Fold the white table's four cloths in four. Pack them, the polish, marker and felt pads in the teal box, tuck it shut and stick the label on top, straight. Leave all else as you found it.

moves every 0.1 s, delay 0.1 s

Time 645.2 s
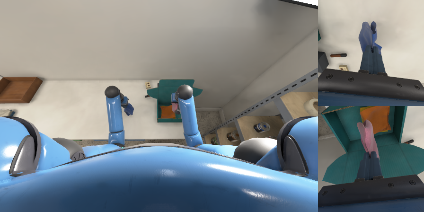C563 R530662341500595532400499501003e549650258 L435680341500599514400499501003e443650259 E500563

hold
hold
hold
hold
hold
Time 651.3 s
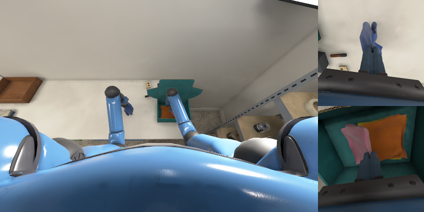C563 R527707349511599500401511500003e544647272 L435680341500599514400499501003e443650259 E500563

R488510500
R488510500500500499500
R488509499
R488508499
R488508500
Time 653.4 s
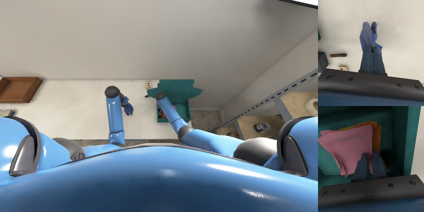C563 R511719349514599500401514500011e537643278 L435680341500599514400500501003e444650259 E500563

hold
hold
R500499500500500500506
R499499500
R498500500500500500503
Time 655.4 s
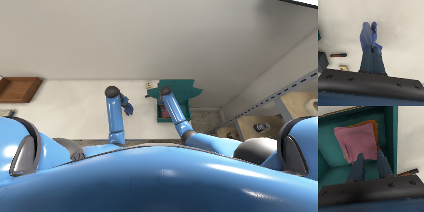C563 R512698348501600503400501500029e541646273 L435680341500599514400500501003e443650259 E500563

R503495499
hold
hold
hold
R512494497501500500506 L504493499502500500500
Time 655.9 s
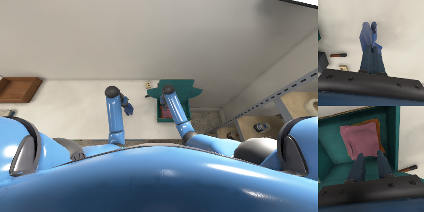C563 R514694348500600504400500500029e542647272 L435680341500599514400500501003e443650259 E500563

R524488494503500500511 L509487498503500500500
R530487493504500500500 L512485497504500500500
R530488493504500500514 L512485497504499500500
R530489494503500500500 L511486498504499500500
R530490494503500500505 L511488498504500499500
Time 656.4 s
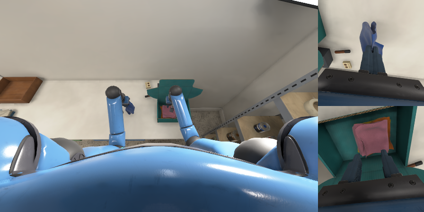C563 R526689345500600509400500500045e547649265 L439674341499598520400499501003e444651257 E500563

R530492495503500500500 L512489498504500499500
R530493495503500500504 L512490498504500500500
R531494495503500499500 L513490498503500500500
R532496495502500499504 L514491498502500499500
R532496495502500500500 L514491497502500499500
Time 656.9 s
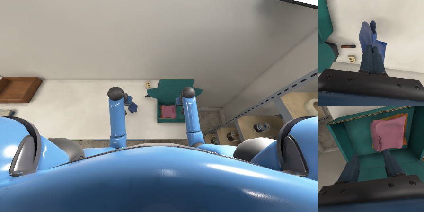C563 R543685342500599515400500500054e551650257 L446668339500596527400500500003e445651254 E500563

R532497495502500500505 L514492497502500499500
R532497496 L514492498502500499500
R533497496502501499504 L515492498502500498500
R533497496 L516492498503500498500
R534497496502500500504 L516493497
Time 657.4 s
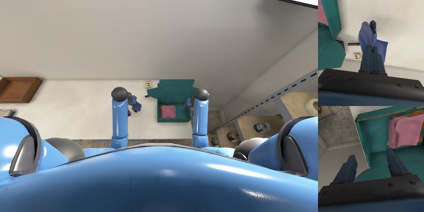C563 R562683339500598518400500501067e554651253 L455663338503595531400503501003e446651253 E500563

R534497496502500500500 L516494497502500499500
R534498496502500499504 L517494497503500499500
R535498497502500499500 L518495497
R535498497502500500505 L518495498502500499500
R535499498502500500500 L518495498502500498500
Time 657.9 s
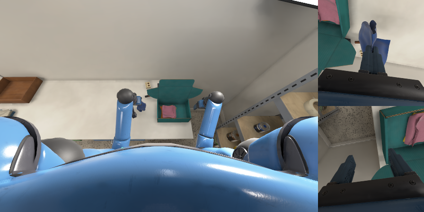C563 R580682337500598522400500500075e555651253 L463660336504594535400504501003e446651252 E500563

R533499498502500500500 L517496497502500498500
R521499498 L510498498
hold
R499500500500500499500 L500500500
hold
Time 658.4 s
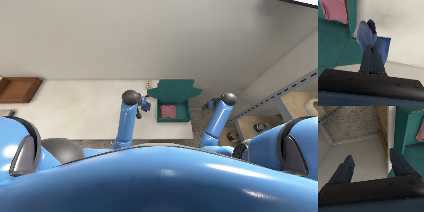C563 R593681336499597524400499500080e557651255 L470659335505593537400506501003e446651252 E500563

hold
hold
hold
hold
hold
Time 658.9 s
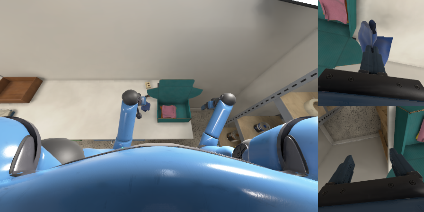C563 R593681336500597524400500500080e558651255 L470659335506593537400506501003e447651252 E500563

hold
hold
hold
hold
hold
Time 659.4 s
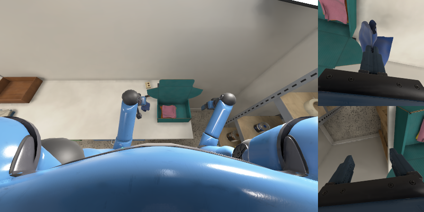C563 R593681336500597524400500500080e558651255 L470659335506593537400506501003e447651252 E500563

hold
hold
hold
hold
hold
L514500500
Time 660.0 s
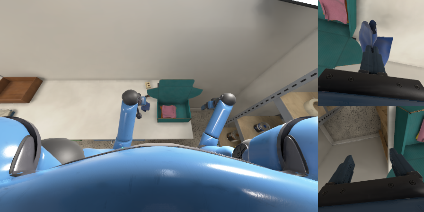C563 R593681336500597524400500500080e558651255 L470659335506593537400506501003e447651252 E500563

L528500501
L533500502499500501500
R501500500 L533500503
L532500503499500499500
L530500502499500499500
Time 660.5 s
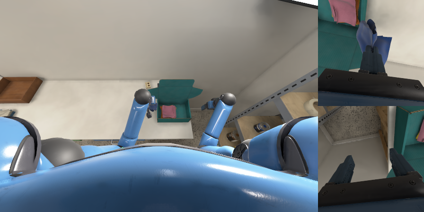C563 R593681336500597524400500500080e557651255 L485659336504593536400505501003e450650257 E500563

L529500502
L529501503498500500500
L529501503497500500500
L530502504497500500500
L530503504496500500500
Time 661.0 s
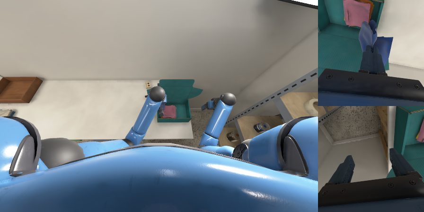C563 R593681336500597524400500500080e558651255 L502660338504594533400504500003e458648264 E500563

L530504504496500500500
L528505505496500500500
L525506505496500500500
L520507505496500500500
L516508504496501500500
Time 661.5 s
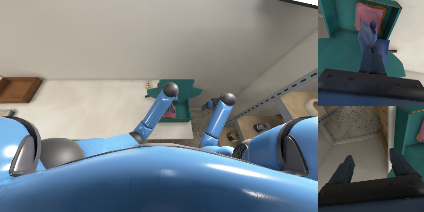C563 R593681336500597524400500500080e557651255 L518663341503597524400503500003e469644273 E500563

L512508504495501500500
L508509504494500501500
L506510504494500501500
L505512504493500501500
L504514504493500501500
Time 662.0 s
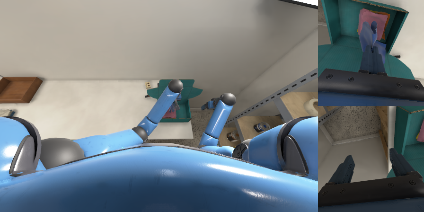C563 R593681336500597524400500500080e558651255 L523669343502599513400502500003e473640279 E500563

L503515504494500501500
L502516504494500501500
L501515504494500500500
L500509503496500500500
hold
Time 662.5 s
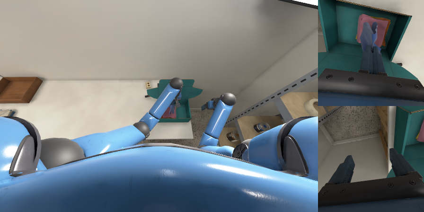C563 R593681336500597524400500500080e558651255 L524677345500600502400500501003e475638283 E500563

L500499500
hold
hold
hold
hold
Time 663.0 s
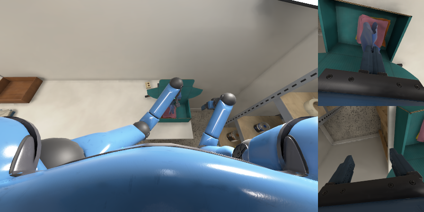C563 R593681336500597524400500500080e558651255 L524677345500600502400500501003e475637284 E500563

L501500500
hold
hold
hold
hold
hold
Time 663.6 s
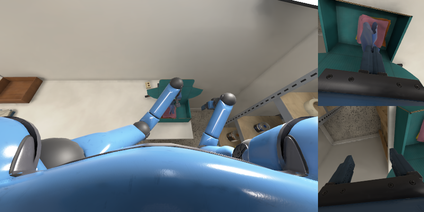C563 R593681336500597524400500500080e558651255 L524677345500600502400500501003e475637284 E500563

hold
hold
hold
L488500500499500501500
L476501501497500501500
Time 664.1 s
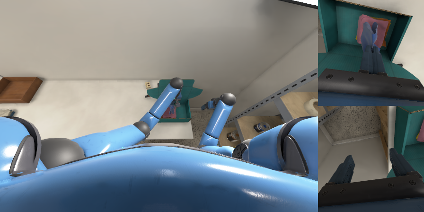C563 R593681336500597524400500500080e558651255 L524677345500600502400500501003e475637284 E500563

L474503501497500501500
L477504501497500502500
L482504501497499502500
L486505500497499502500
L491506499
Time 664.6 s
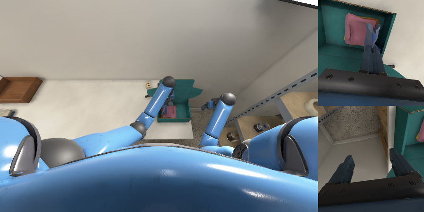C563 R593681336500597524400500500080e558651255 L511679346497600496400497500003e470639284 E500563

L494507499499500501500
L496508500500500501500
L496510500
L497511499500500501500
L498510499
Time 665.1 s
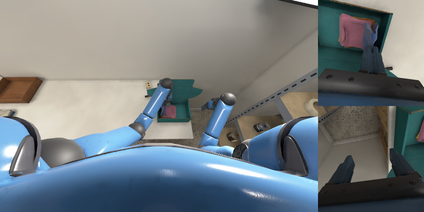C563 R593681336500597524400500500080e558651255 L508684346495600495400495500003e469640283 E500563

L500511499500500501500
L501512499
L503512499501500501500
L504513499500500502500
L506514499500500502500
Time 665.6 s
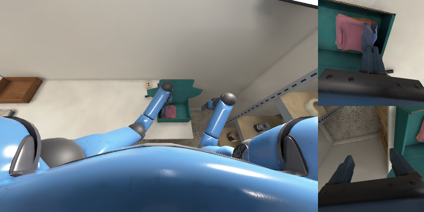C563 R593681336500597524400500500080e558651255 L509690345493600495400493500003e469640282 E500563

L506513499
L504508499
L501503499
hold
hold
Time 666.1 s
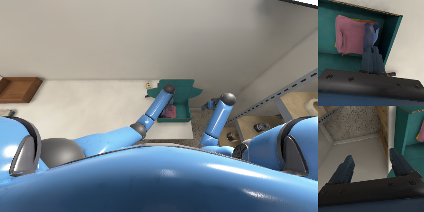C563 R593681336500597524400500500080e557651255 L511695345492600495400492500003e470640282 E500563

hold
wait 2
L506502500500500501500
L511504499501500501500
L513505498501500501500
L513506498
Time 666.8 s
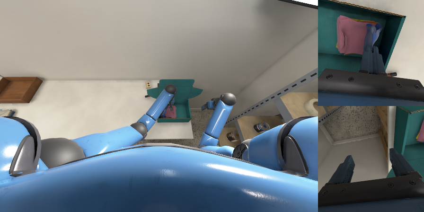C563 R593681336500597524400500500080e558651255 L513696345491599495400491500003e472639283 E500563

L512506499501500500500
L512507499
L511508499501500501500
L511508499
L511509499
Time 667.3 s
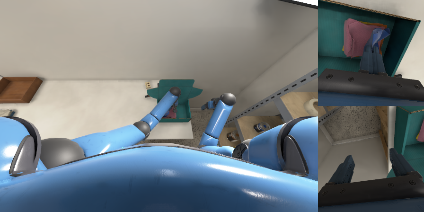C563 R593681336500597524400500500080e558651255 L520700344489599497401489500003e476637284 E500563

L510511499
L510511499501500501500
L510510499
L510511499
L510510499501500500500
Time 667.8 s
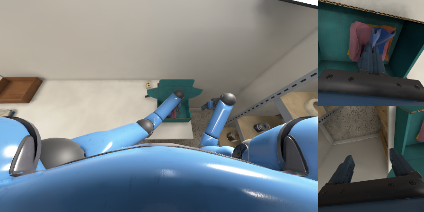C563 R593681336500597524400500500080e558651255 L526706343488599498401488500003e480634286 E500563

L510509499
L510509500501500501500
L511509500
L511509499
L511509499501500500500
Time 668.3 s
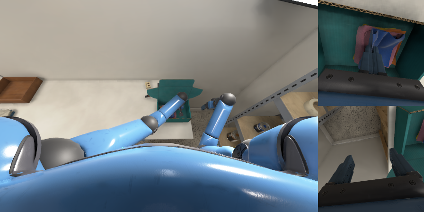C563 R593681336500597524400500500080e558651255 L531712343487599499401487501003e486629289 E500563

L510507499
L506504499
hold
hold
hold
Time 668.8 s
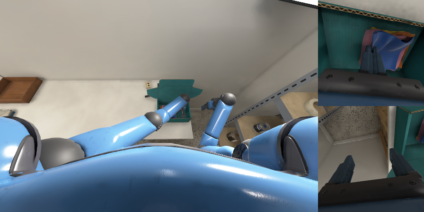C563 R593681336500597524400500500080e557651255 L535715343487599500401487501003e491624291 E500563

L499499500500500501500
hold
hold
L500500500
hold
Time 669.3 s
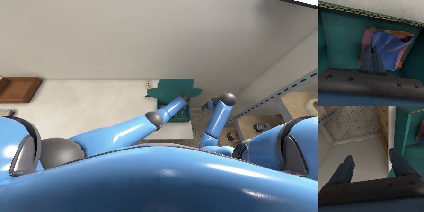C563 R593681336500597524400500500080e558651255 L535715343486599500401486501003e491624292 E500563

hold
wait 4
L503499499500500499500
L505498499
L506497499500500498500
L507497499
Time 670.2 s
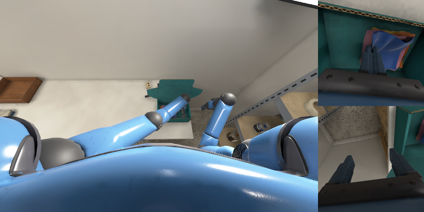C563 R593681336500597524400500500080e558651255 L536714342487599500401487501003e492624292 E500563

L507499499500500499500
L508500499500500498500
L508500499
L508500499
L509502499500500499500
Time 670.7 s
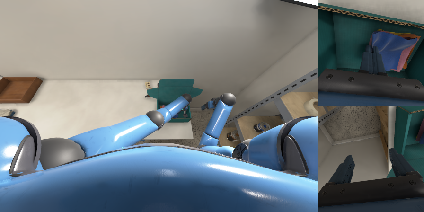C563 R593681336500597524400500500080e558651255 L540714342490599500401490501003e494622292 E500563

L508502499
L505501499500499499500
hold
hold
hold
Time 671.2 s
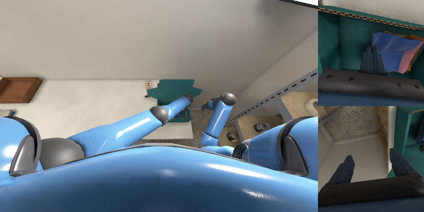C563 R593681336500597524400500500080e557651255 L544715341491600500400491500003e498616295 E500563

hold
L496495501
L492491502
L489489501500500501500
L489487500
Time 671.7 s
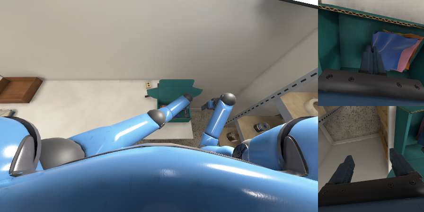C563 R593681336500597524400500500080e557651255 L542713342491600500400491500003e493622292 E500563

L488487501500500501500
L488487502
L488486502
L487485501
L486484501
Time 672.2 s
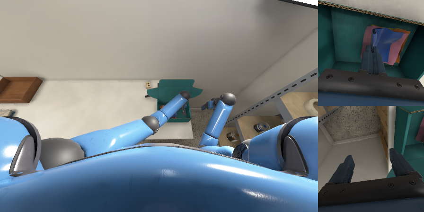C563 R593681336500597524400500500080e558651255 L536705343490600500400490500003e486630288 E500563

L486483501499500500500
L485483501
L485483501
L486483502499500499500
L486482502
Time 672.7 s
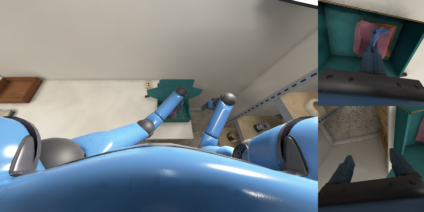C563 R593681336500597524400500500080e558651255 L527695344491600499400491501003e479635285 E500563

L486481501
L485480502
L485480502499500500500
L486481502499500499500
L487484502499499499500
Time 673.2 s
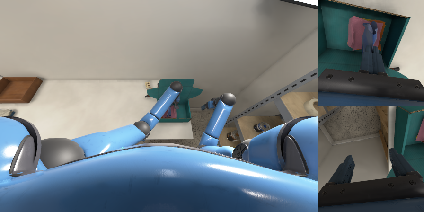C563 R593681336500597524400500500080e558651255 L520686345492600498400492501003e475637284 E500563

L487487501
L486492501
L486496500
L487497500499500501500
L487497500
